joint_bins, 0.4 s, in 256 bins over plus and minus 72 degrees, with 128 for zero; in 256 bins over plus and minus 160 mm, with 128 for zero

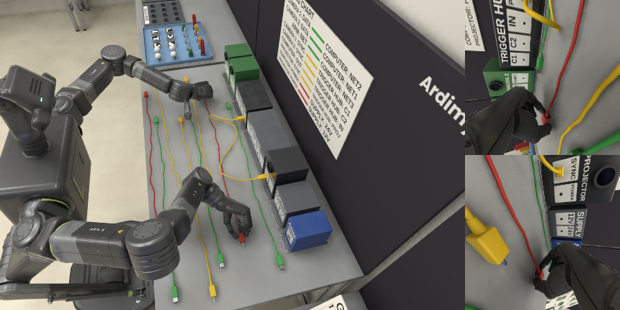R joints 118 28 -127 105 53 -89 67, 551 -248 893, 0 -71 -71, 100 0 1, 11, tips 15 29 124, 15 65 125, 7 44 74, -10 40 66, -21 39 59. L joints 100 63 -101 106 32 -81 36, 553 439 895, 2 71 -71, -100 2 0, 10, tips 15 -29 124, 15 -64 126, 6 -43 74, -10 -40 66, -22 -39 59. Torso joints 213. Base. Camera 430 -623 1777, 15 61 -78, 97 -23 0

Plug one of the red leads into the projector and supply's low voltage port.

128 128 128 128 128 128 128 3 128 131 128 129 125 128 128 128 128 128 128 128 128 128 128 128 128 128 128 128 128 128 0 128 124 127 129 133 127 128 128 128 128 128 128 128 128 128 128 128 128 128
